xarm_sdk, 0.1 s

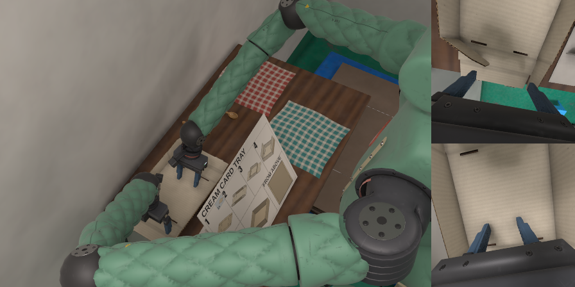R 694 -45 17, 0 26 -97, 100 0 0, 56. L 694 167 63, 0 0 -100, -100 5 0, 110. Base. Camera 136 738 1534, 29 -51 -81, -87 -49 -1
right.set_servo_cartesian([694.1, -45.0, 16.8, 180.0, -14.9, 90.0])
right.set_gripper_position(432)
left.set_servo_cartesian([694.0, 167.5, 62.9, 179.9, -0.2, -92.9])
left.set_gripper_position(850)
base.move(0.0, 0.0, 0.0)

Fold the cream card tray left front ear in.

right.set_servo_cartesian([692.8, -44.6, 9.4, 180.1, -15.1, 89.9])
right.set_gripper_position(430)
left.set_servo_cartesian([679.5, 170.0, 71.0, 179.8, -0.2, -92.9])
base.move(0.0, 0.1, 0.0)
